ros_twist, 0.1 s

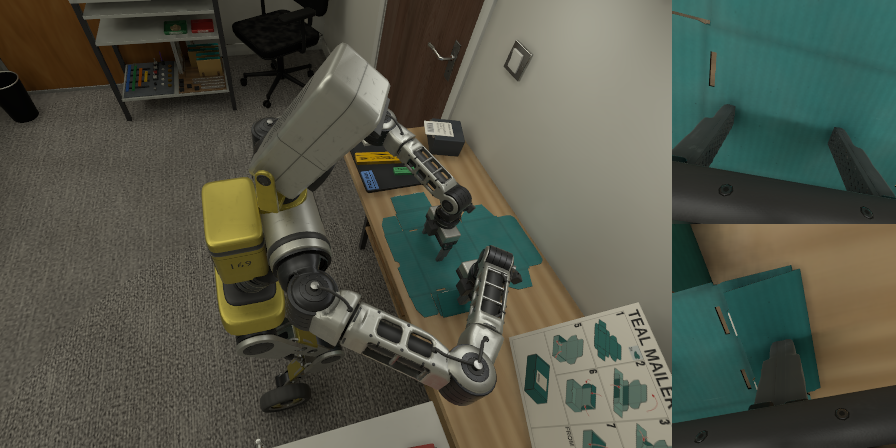R 478 -204 27, 0 0 -100, 0 -100 0, 0. L 480 -12 15, 0 0 -100, -1 -100 0, 90. Base. Camera -24 -491 919, 21 55 -81, 96 -27 7

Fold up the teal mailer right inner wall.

right_twist: {linear: {x: -0.019, y: -0.138, z: 0.083}, angular: {x: 0.00, y: 0.00, z: 0.00}}
right_gripper: {position: 0.000}
left_twist: {linear: {x: 0.000, y: 0.000, z: 0.000}, angular: {x: 0.00, y: 0.00, z: 0.00}}
left_gripper: {position: 0.090}
cmd_vel: {linear: {x: 0.000, y: 0.000}, angular: {z: 0.00}}
